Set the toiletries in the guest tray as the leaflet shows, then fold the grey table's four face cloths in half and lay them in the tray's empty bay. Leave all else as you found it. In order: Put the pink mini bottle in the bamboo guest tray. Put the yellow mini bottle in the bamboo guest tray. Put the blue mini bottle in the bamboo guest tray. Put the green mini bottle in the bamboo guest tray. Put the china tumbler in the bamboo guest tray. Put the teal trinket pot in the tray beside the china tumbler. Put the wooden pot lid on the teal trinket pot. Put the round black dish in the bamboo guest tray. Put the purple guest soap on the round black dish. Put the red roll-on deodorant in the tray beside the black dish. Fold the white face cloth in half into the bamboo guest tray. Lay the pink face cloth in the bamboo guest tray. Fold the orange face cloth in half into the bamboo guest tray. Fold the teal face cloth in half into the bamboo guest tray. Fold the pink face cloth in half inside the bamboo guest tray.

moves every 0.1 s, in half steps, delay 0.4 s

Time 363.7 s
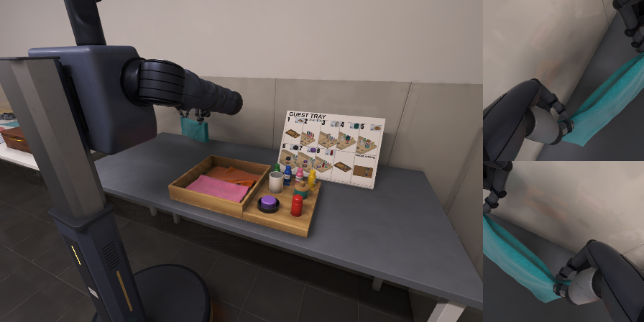C526 R443585551496600504558499581000t514535625i518552626m507545563r490543556l478542550e487544470 L413585584504600496414502450000t517463624i516446624m506455563r490457556l478458551e323539531

hold
hold
hold
hold
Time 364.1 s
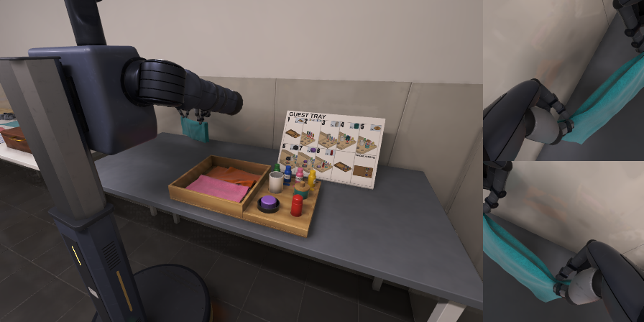C526 R443585551496600504558499581000t514535625i518552626m507545563r490543556l478542550e487544470 L413585584504600496414502449000t517462624i516446624m506455563r490457556l478458551e323539531

hold
hold
hold
hold
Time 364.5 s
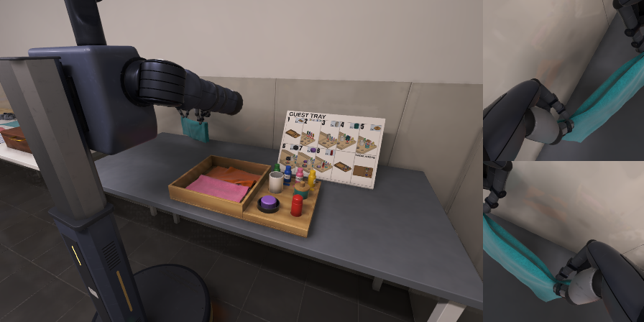C526 R443585551496600504558499581000t514535625i518552626m507545563r490543556l478542550e487544470 L413585584504600496414502449000t517462624i516446624m506455563r490457556l478458551e323539531

hold
hold
hold
hold
